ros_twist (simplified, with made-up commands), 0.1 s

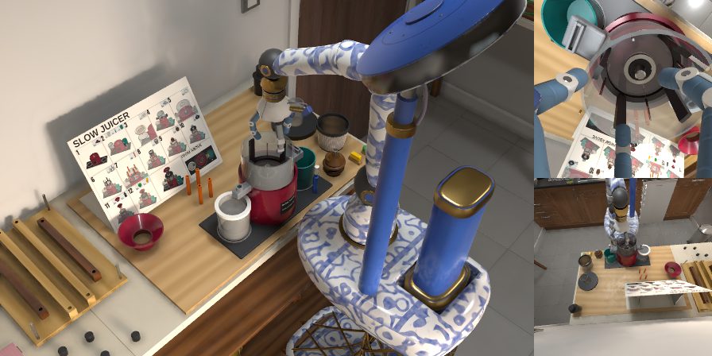R 379 41 267, 0 -3 -100, -1 100 -3, 76, tips 0 -46 147, 40 23 147, -40 23 147. Base. Camera -516 971 1433, 49 -50 -72, -71 -71 0

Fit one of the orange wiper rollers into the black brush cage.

twist: {linear: {x: 0.094, y: 0.047, z: 0.103}, angular: {x: 0.00, y: 0.00, z: 0.00}}
gripper: {position: 0.067}
thumb: {thumb_x: 0.000, thumb_y: 0.000, thumb_z: 0.000}
index: {index_x: -0.036, index_y: -0.021, index_z: 0.000}
middle: {middle_x: 0.036, middle_y: -0.021, middle_z: 0.000}
cmd_vel: {linear: {x: 0.000, y: 0.000}, angular: {z: 0.00}}
